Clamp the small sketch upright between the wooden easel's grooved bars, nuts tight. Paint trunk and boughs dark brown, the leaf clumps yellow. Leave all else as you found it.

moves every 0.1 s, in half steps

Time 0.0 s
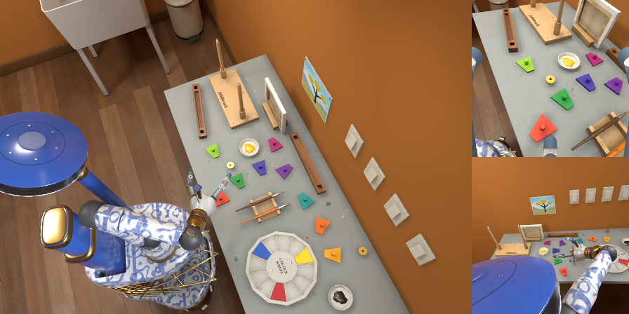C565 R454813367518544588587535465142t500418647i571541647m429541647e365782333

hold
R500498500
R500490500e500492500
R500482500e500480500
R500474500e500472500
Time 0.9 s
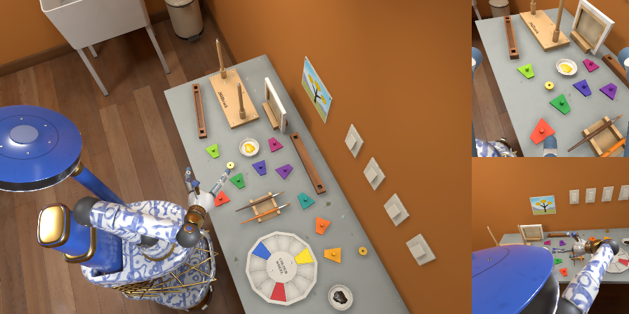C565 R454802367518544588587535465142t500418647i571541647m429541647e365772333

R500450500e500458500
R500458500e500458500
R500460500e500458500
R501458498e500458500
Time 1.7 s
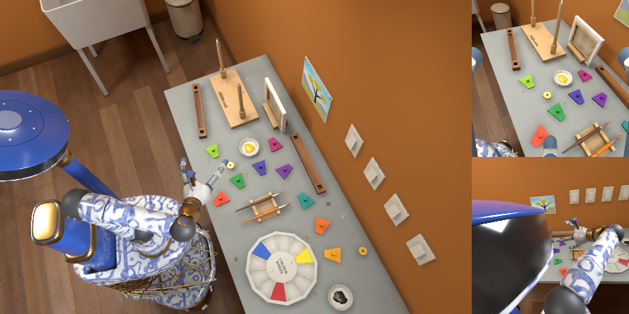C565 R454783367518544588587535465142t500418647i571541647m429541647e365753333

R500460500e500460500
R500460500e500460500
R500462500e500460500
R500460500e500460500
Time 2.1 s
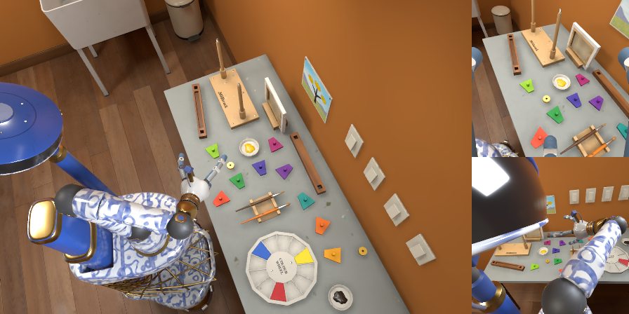C565 R454774367518544588587535465142t500418647i571541647m429541647e365745333

R500460500e500460500
R500458500e500460500
R500462500e500460500
R500462500e500460500
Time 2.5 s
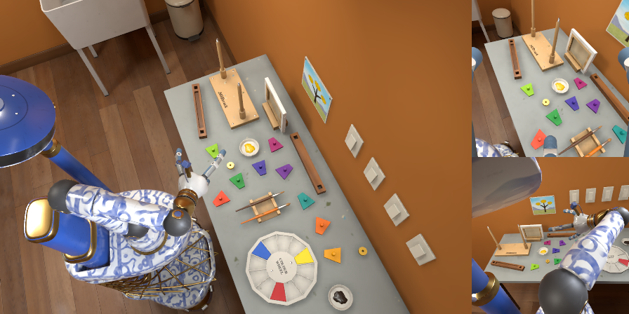C565 R454766367518544588587535465142t500418647i571541647m429541647e365736333

R500460500e500460500
R500456500e500460500
R500460500e500460500
R500462500e500460500
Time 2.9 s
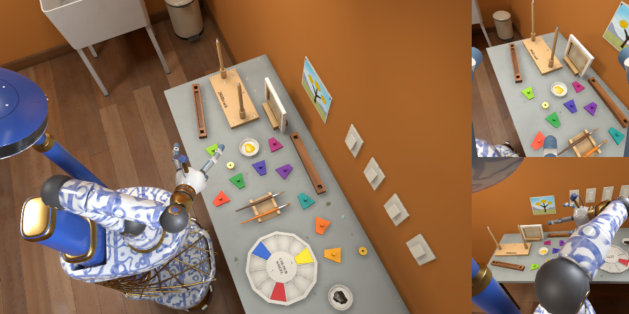C565 R454757367518544588587535465142t500418647i571541647m429541647e365727333

R500460500e500460500
R500458500e500460500
R500460500e500460500
R500466500e500460500
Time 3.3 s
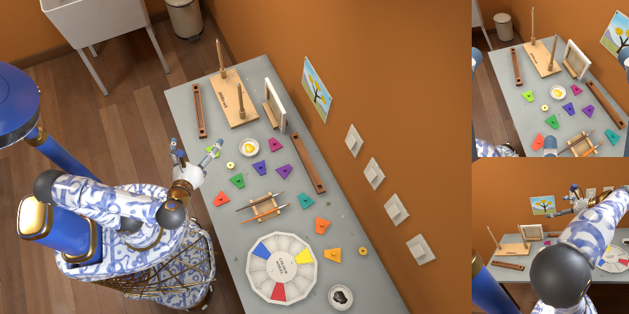C565 R454749367518544588587535465142t500418647i571541647m429541647e365718333

R500474500e500460500
R500482500e500472500
R501490498e500488500
hold
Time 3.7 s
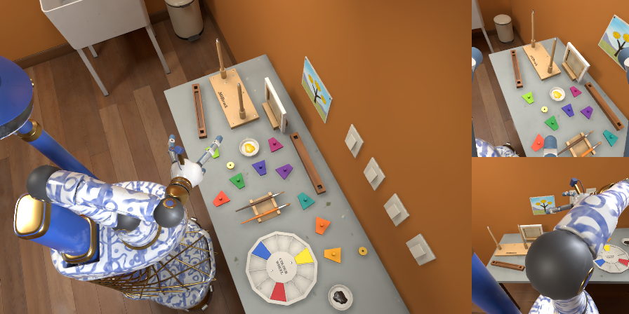C565 R454744367518544588587535465142t500418647i571541647m429541647e365712333

hold
hold
hold
B501503501
B503510505
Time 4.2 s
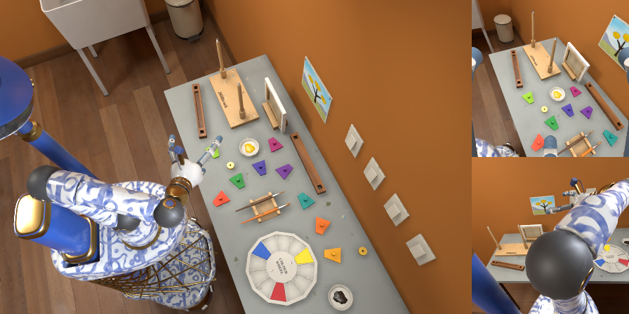C565 R454744367518544588587535465142t500418647i571541647m429541647e365712333

B506521509
B508531513
B510540517
B512546520
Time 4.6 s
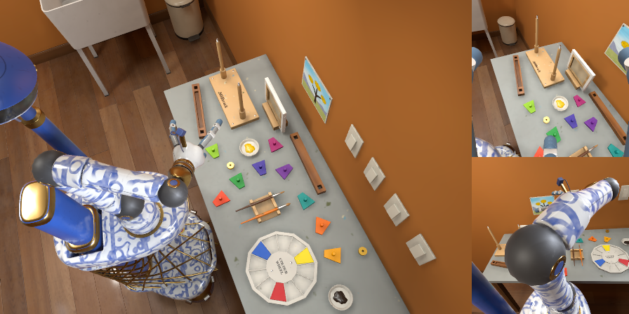C565 R454744383514544589588535468142t500418647i571541647m429541647e366712346

B514552523
B515556524
R499498502 B515558525
B514557525
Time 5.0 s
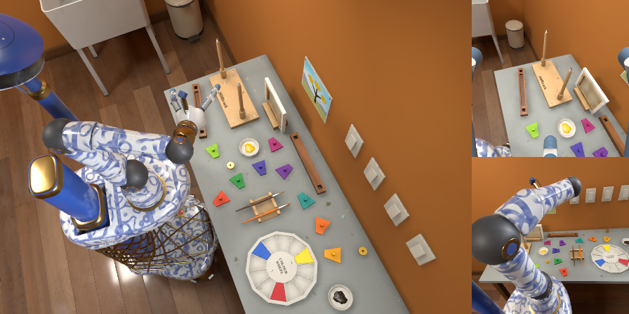C565 R453744415508544589590535475142t500418647i571541647m429541647e368712370

B514555524
B513551522
B512545520
B510538517
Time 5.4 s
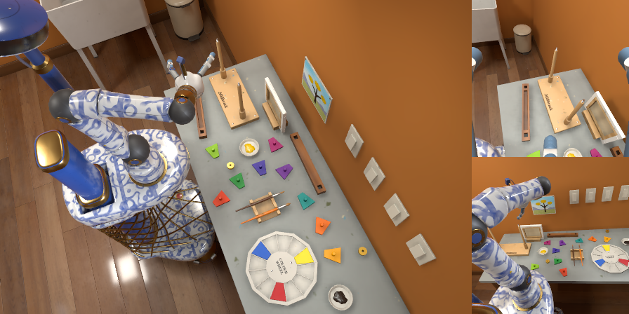C565 R449744440502544590592535480142t500418647i571541647m429541647e367712393

B508529512
B505519508
B502508504
hold
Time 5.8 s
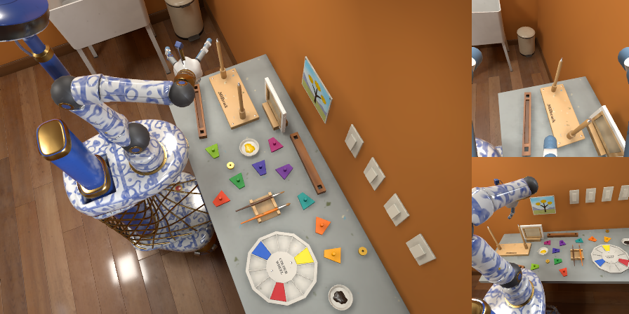C565 R447744455499544590592535484142t500418647i571541647m429541647e366712402

hold
hold
hold
R498522510487500494500t500502500i499499500m501499500
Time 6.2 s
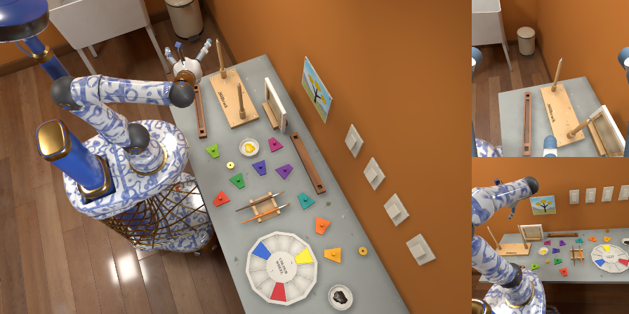C565 R447744454499544590592535484142t500418647i571541647m429541647e366712402

R496548524474498489500t500506502i493496503m507496503
R493574541461496480500t500502500i498499500m502499500
R490594551452492474500t500506499i495497499m505497499
R489600554452486470500t500509499i493496499m507496499
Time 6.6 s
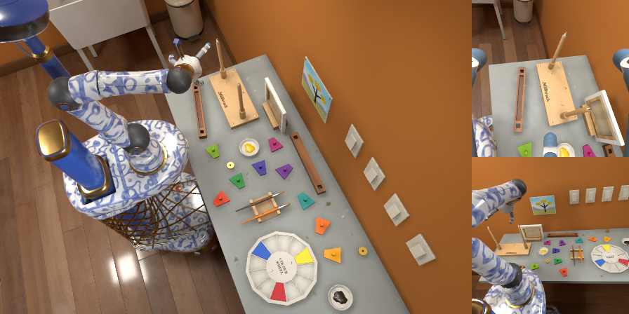C565 R445760461504566575597517480138t500422647i566538648m434538648e363713402

R488604556455480469500t500510499i492495499m508495499
R486604555459476470500t500509500i491495500m509495500
R484604556464472473500t500507500i491495500m509495500
R481604557470468478500t500506500i491495500m509495500
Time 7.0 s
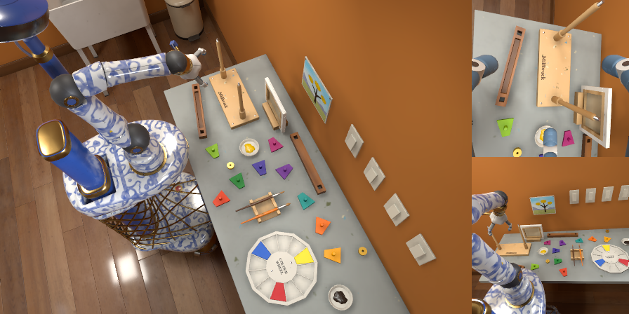C565 R443783473510584553600491497113t500435647i556532647m444532647e366712404

R481604557473468481500t500505500i491495500m509495500
R480604559478470486500t500506500i491495500m509495500
R478602558480474491500t500507500i490495500m510494500
R476602557480480495500t500508500i490494500m510494500
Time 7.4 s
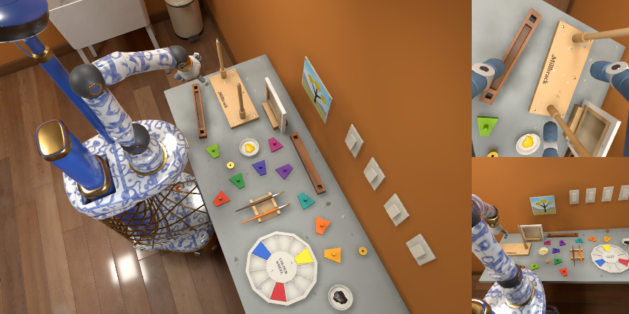C565 R438806485509592539596482522092t500442647i545526647m455526647e382710411

R476604559482488501500t500508500i491495500m509495500
R476604559480496506500t500508500i496497500m504498500
R476604559479502508500t500508500i497498500m503498500
R474604558474512508500t500501500
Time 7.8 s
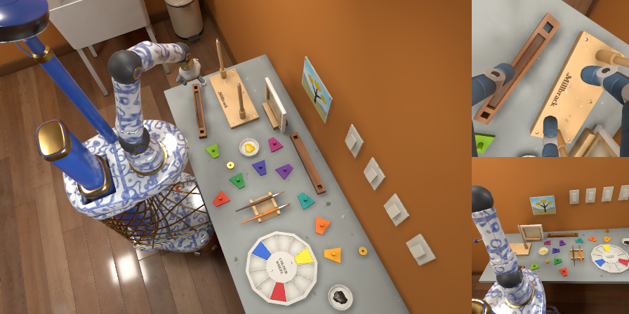C565 R433829498504597524595489529074t500452647i538522647m462522647e407715426

R475602555470518508500t500507499i488493497m512493497
R480586544471520507500t500502500i499500500m501500500
R486562531476518505500t500505500i501501500m499501500
R491534516487512501500i505503501
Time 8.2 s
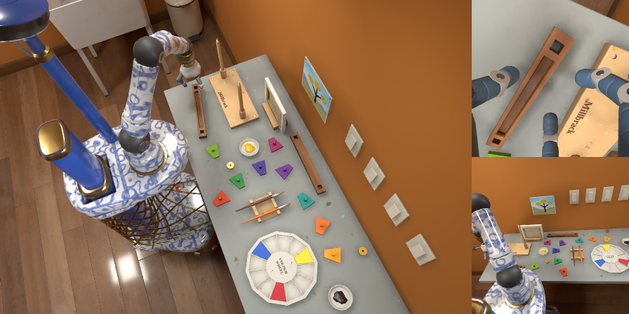C565 R429847507500600503599500517065t500456646i534520646m466520646e417727449

R497516507494506499500
R499506502
hold
hold
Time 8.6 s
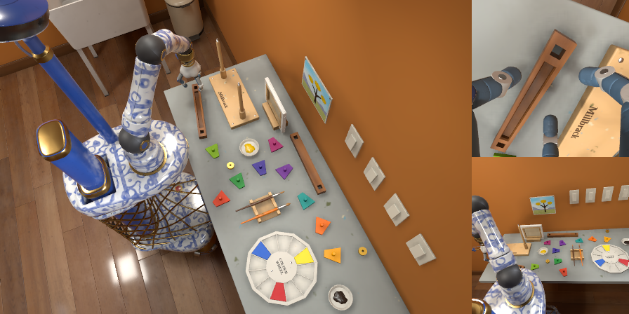C565 R428849508500600500599500514068t500458647i536521647m464521647e417729452

hold
R506510468
R514522434
R516526420
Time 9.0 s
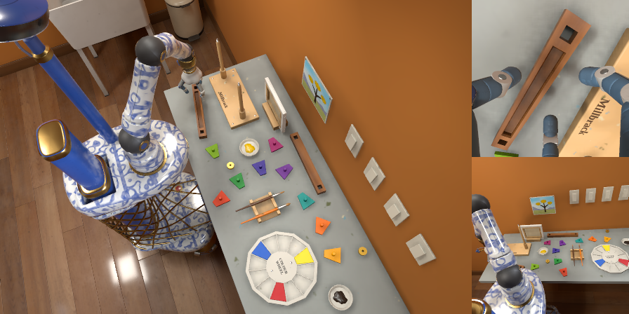C565 R430853499500600500599500514068t500458647i536521647m464521647e418728449

R516528421
R514530430
R512532444499500502500
R507542466
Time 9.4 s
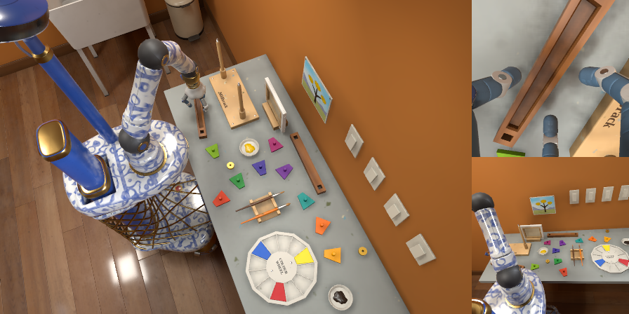C565 R433860485500600501599500514068t500458647i536521647m464521647e420727445

R502550486
R500540496
R500526500
R500512500
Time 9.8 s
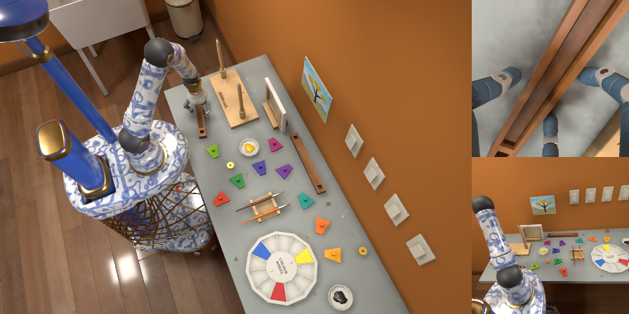C565 R433868484499600500599501514068t500458647i536521647m464521647e423731450

hold
hold
Rt500503500i498498500m502498500
Rt500508500i493496500m507496500
Rt500512500i490494500m510494500
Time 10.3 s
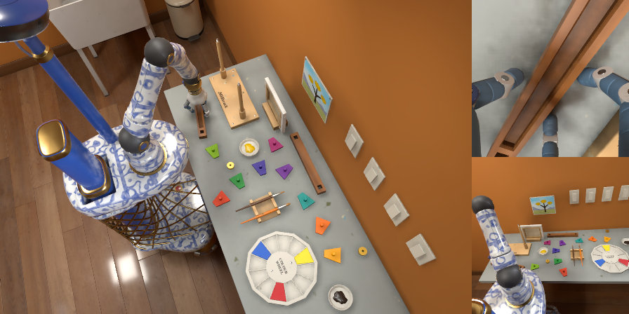C565 R433868484499600500599501514059t500462647i533519647m467519647e423732451

Rt500512500i489494500m511494500
Rt500509500
Rt500506498i493495497m507495497
Rt500515493i483488491m517488491
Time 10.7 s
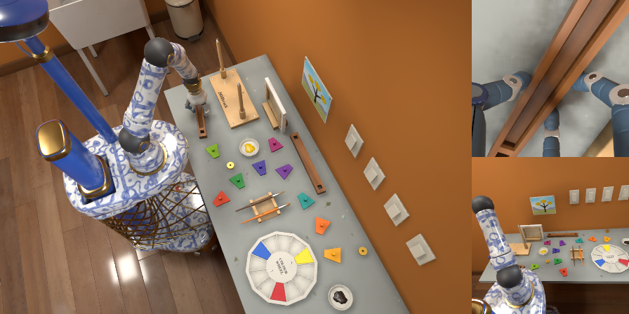C565 R433868484499600500599501514044t500468647i525516646m475516646e423732451

Rt500524488i474482483m526482483
R500500500t500525488i478483486m522483486
Rt500529487i485483490m515483490
Rt500527489i486485491m513485491
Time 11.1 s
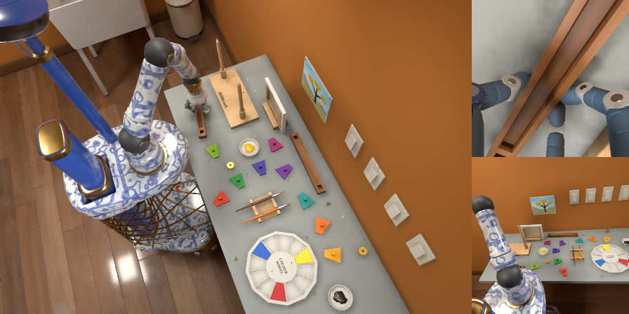C565 R433868484499600500599500514028t500468646i509514640m491514640e423732451

Ri489485492m511485492
hold
R500496500
R500484500
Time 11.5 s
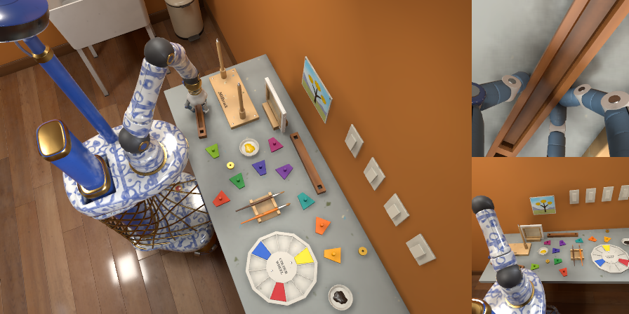C565 R433867484499600500599501514026t500468646i507514640m493514640e423732451

R500466500
R501446498501496498500
R503432499499490497500
R507432499499476493500
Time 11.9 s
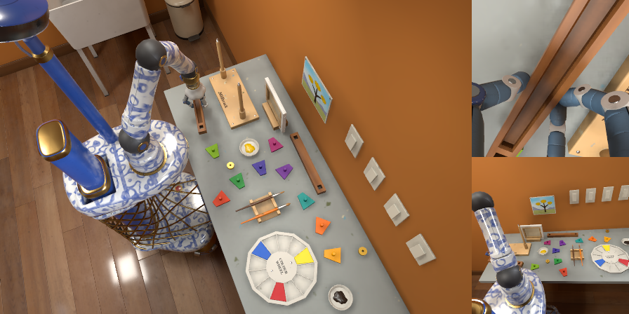C565 R434855484502600500598498520026t500468646i507514640m493514640e419725443

R512440497501462487500
R513446495498446484500
R518448495497436481500
R518450495496432480500
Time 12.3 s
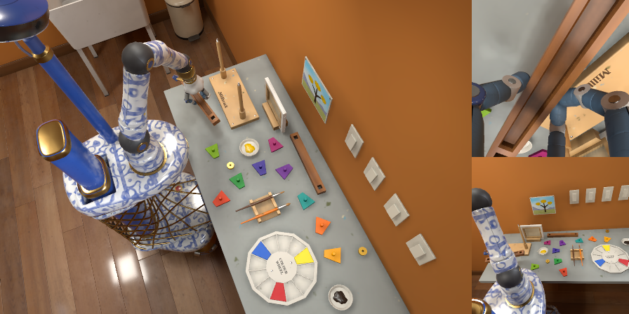C565 R437845483512599503584488553026t500468646i507514640m493514640e412718435

R519454493493430481500
R518456495492430483500
R518458495490432484500
R518458495487430485500
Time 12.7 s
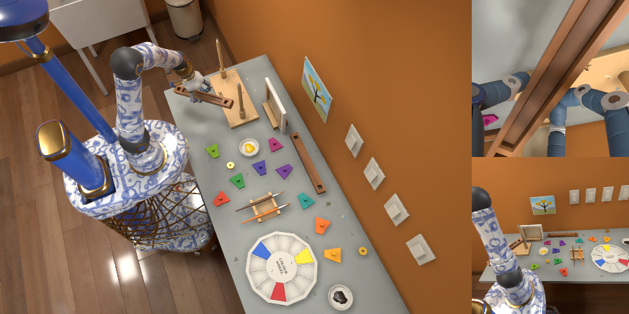C565 R442834482524597507537484592026t500468646i507514640m493514640e405714427

R518460495484426486500
R520460496484428486500
R522456495484430486500
R528450491483432488500
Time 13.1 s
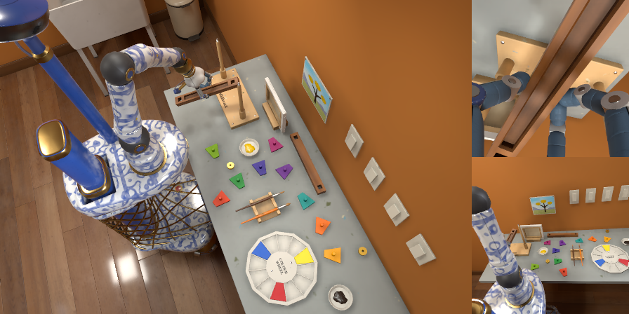C565 R446824481530595510483495598026t500468646i507514640m493514640e400712421

R534444487481432489500
R540440485480432491500
R541438486480430495500
R544440485478430499500
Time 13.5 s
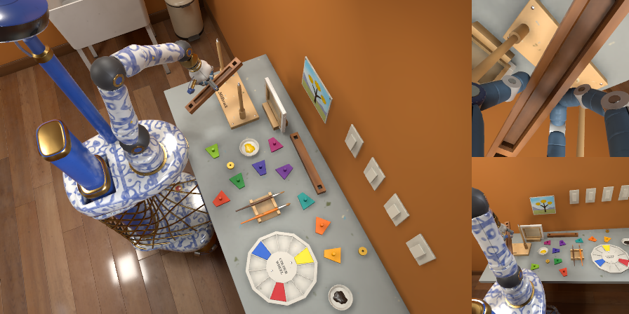C565 R454813478530595511442509581026t500468646i507514640m493514640e394711416

R546440486479430502500
R543442487480430504500
R541444486480428506500
R544446485479428508500
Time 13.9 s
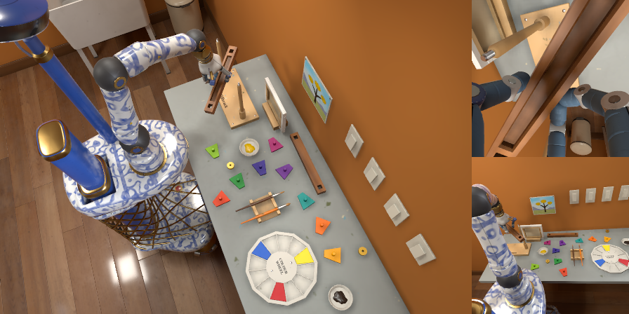C565 R464799474519598510406515531026t500468646i507514640m493514640e396711415

R545446487480430511500
R545448487483432514500
R543450487484434515500
R534458489487446514500
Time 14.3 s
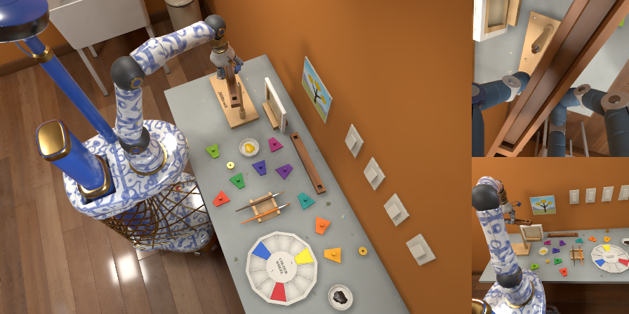C565 R473787471505600503402506481026t500468646i507514640m493514640e408713417

R523470493491460511500
R515482496495476506500
R508490497498488504500e520506496
hold
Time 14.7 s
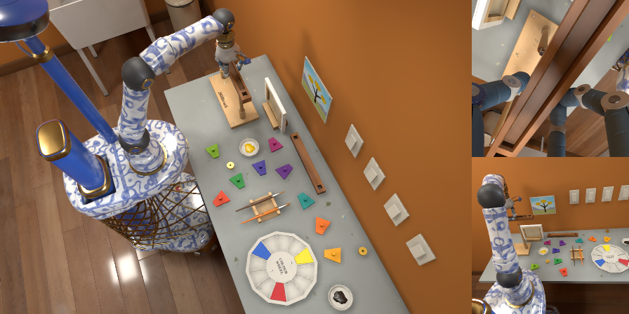C565 R476784471500600500406500465026t500468646i507514640m493514640e415715418

hold
hold
R493508530501500498500
R487516558502500496500
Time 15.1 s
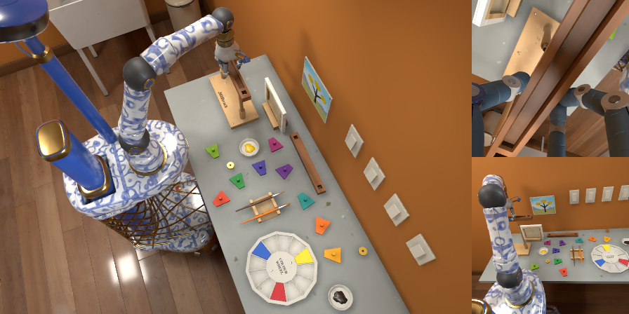C565 R475785475501600500406501465026t500468646i507514640m493514640e415716418

R483520571501500494500
R484520570
R483518567502500496500
R484520565502500495500
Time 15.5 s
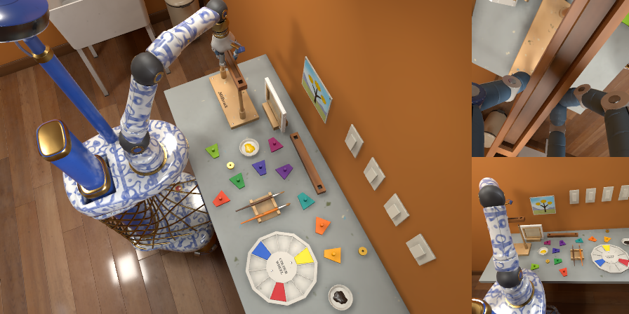C565 R472789488504600500406504465026t500468646i507514640m493514640e420718424

R485520557
R489520543503500497500
R496522524
R499522508
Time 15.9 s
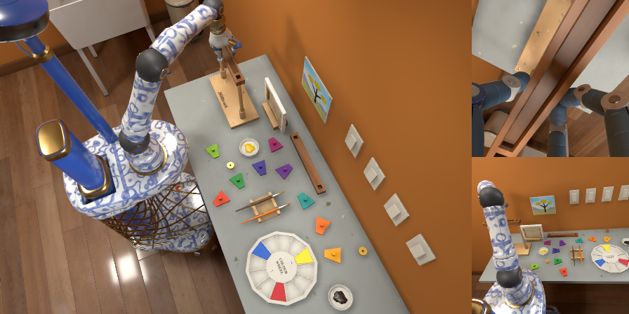C565 R470795498506600502406506465026t500468646i507514640m493514640e422721429

R500514500
hold
R498500499
hold
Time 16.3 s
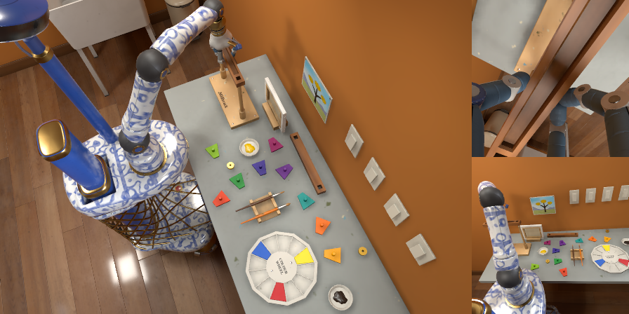C565 R470796498506600502406506465026t500468646i507514640m493514640e422721429

hold
R498502499
R498506499
R499508497
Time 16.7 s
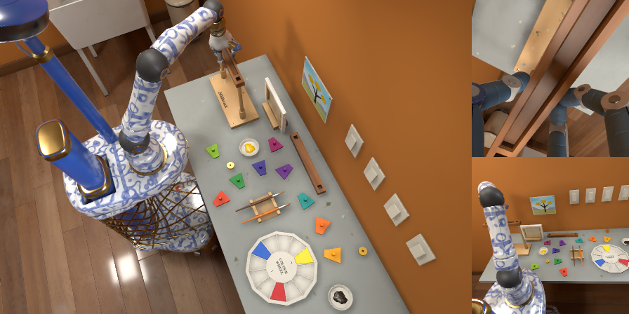C565 R469797498506600502406506465026t500468646i507514640m493514640e422721429

R501508498
R500508500
R500510500
R498510499
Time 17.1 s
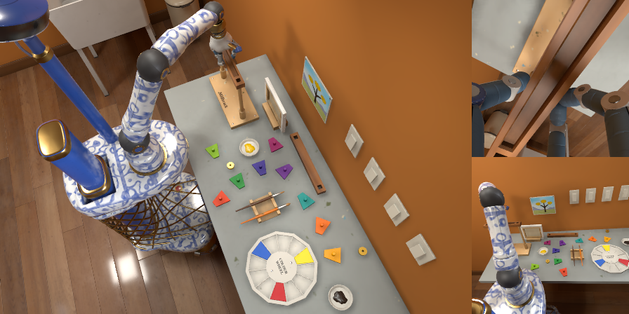C565 R469799498506600502406506465026t500468646i507514640m493514640e423721429

R498508499
R500508500
R500508500
R500508500
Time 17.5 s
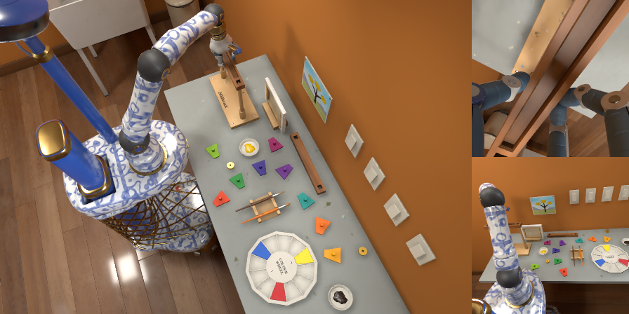C565 R469802498506600502406506465026t500468646i507514640m493514640e423721429

R500508500
R500508500
R501508498
hold
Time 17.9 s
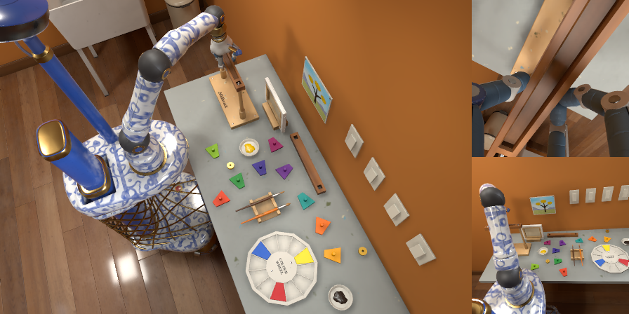C565 R469804498506600502406506465026t500468646i507514640m493514640e424722430

R500500500
hold
hold
R500514500
R498532499
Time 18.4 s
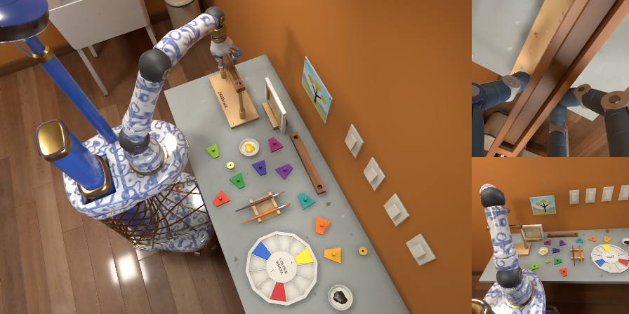C565 R469806498506600502406506465026t500468646i507514640m493514640e424722430

R498550499
R499564497
R501568498
R500570500
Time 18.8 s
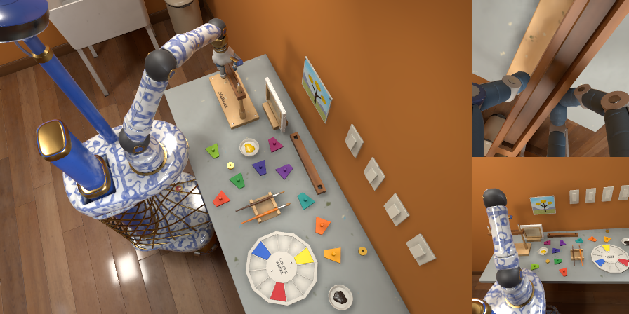C565 R469818498506600502406506465026t500468646i507514640m493514640e428725432

R498570499
R499570497
R501568498
R500568500
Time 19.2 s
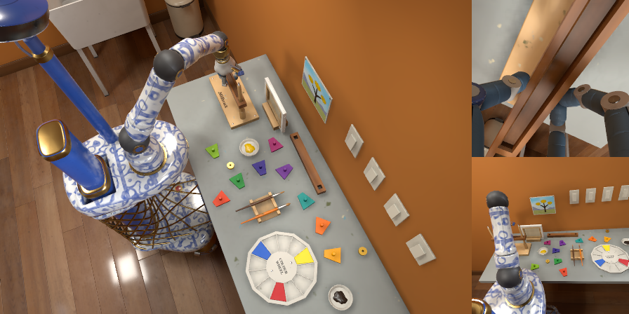C565 R469836498506600502406506465026t500468646i507514640m493514640e433729435

R498562499
R499554497
R499538497
R500524500
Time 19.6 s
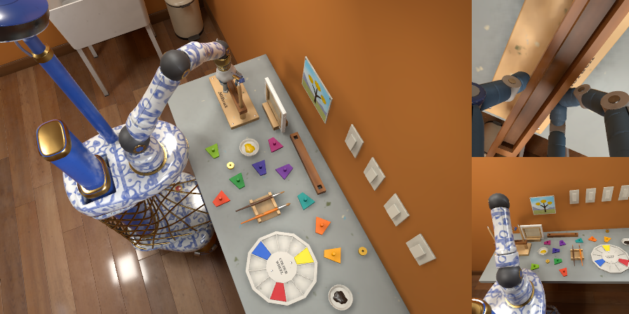C565 R469846498506600502406506465026t500468646i507514640m493514640e436734439

R500514500
R500508500
hold
R499500497498500499500
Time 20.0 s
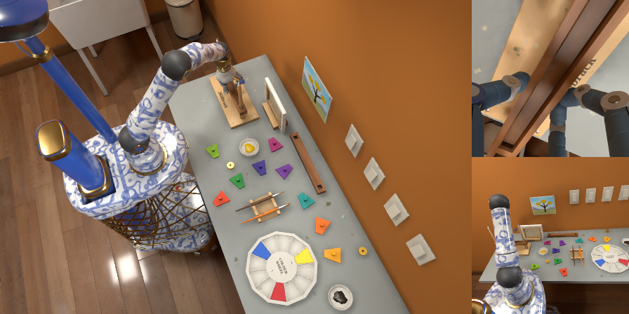C565 R469848498506600502406506465026t500468646i507514640m493514640e437735439

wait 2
R501502498i490487492m510487492
Rt500520493i497491497m503491497
Rt500505498i512500504m488500504
Rt500495501i523506507m477506507
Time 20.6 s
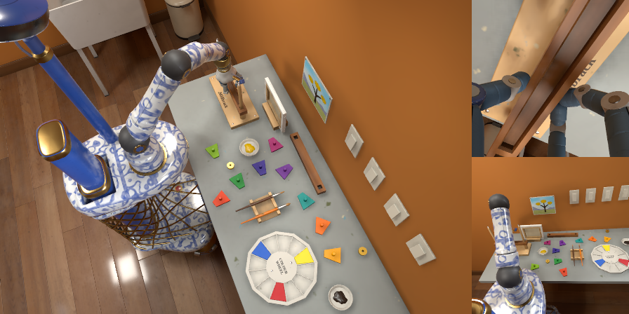C565 R469848498506600502407507465026t500468646i507514640m493514640e437735440

Rt500493501i527507507m473507507
Rt500493500i525506504m475506504
Rt500496500i512502501m488502501
Rt500499500i503499500m497499500
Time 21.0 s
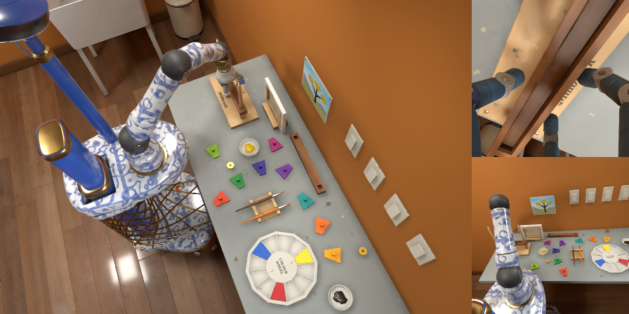C565 R469848497506600502406506465065t500461647i536521647m464521647e437735440

Rt500501500i498499500m502499500
Ri497499500m503499500
hold
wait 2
R499484502t500499500i501500500m499500500
